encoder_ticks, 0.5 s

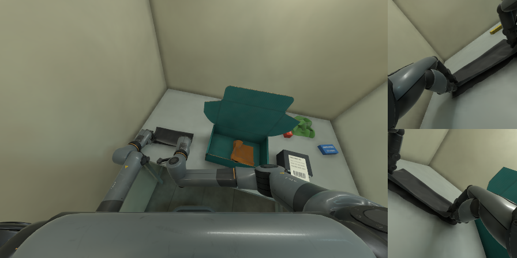R joints 32 15 -87 84 -29 -86 111, 485 58 29, 43 -6 -90, 88 -19 43, 0, tips 11 46 122, 23 47 124, 6 55 128, -12 43 119. L joints -17 20 -13 108 21 -23 -4, 520 238 31, 42 -14 -89, -87 20 -45, 0, tips 14 -41 124, 24 -51 125, 6 -53 125, -13 -48 121. Torso joints 760. Base. Head 0 54. Camera 123 0 684, 58 0 -81, 0 -100 0
2411,2217,1056,3000,1715,1067,3314,0,11,46,122,23,47,124,6,55,128,-12,43,119,1854,2271,1897,3274,2284,1784,2005,0,14,-41,124,24,-51,125,6,-53,125,-13,-48,121,760,0,0,2048,2049,2666

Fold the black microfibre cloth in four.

2408,2216,1056,3007,1713,1058,3311,6,19,33,124,25,61,124,6,57,123,-14,59,121,1845,2275,1898,3284,2285,1783,2006,5,18,-34,123,25,-59,124,6,-58,124,-14,-58,121,760,0,0,2048,2049,2666
